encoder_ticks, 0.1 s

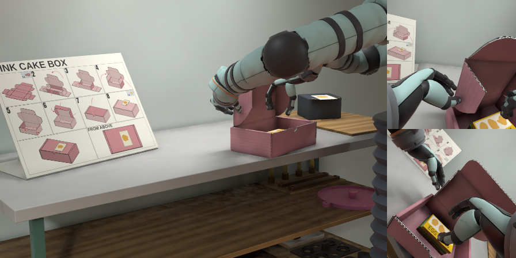R joints 71 0 -69 93 58 -129 136, 426 152 117, 17 4 -98, 99 0 17, 44, tips 13 11 104, 18 68 105, 3 67 105. L joints 35 74 -46 101 125 -20 20, 517 234 117, 0 -82 -57, -100 0 0, 12, tips 13 -28 104, 18 -55 105, 4 -50 105. Torso joints 237. Base. Camera -455 1507 385, 65 -74 -20, -75 -66 -2
2855,2053,1264,3110,2712,581,3598,44,13,11,104,18,68,105,3,67,105,2450,2890,1523,3201,3474,1818,2276,12,13,-28,104,18,-55,105,4,-50,105,237,0,0,2048

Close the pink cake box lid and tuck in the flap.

2855,2053,1263,3110,2711,581,3598,44,13,11,104,18,68,105,3,67,105,2463,2890,1506,3207,3458,1830,2290,0,14,-35,102,18,-48,104,4,-48,104,237,0,0,2048
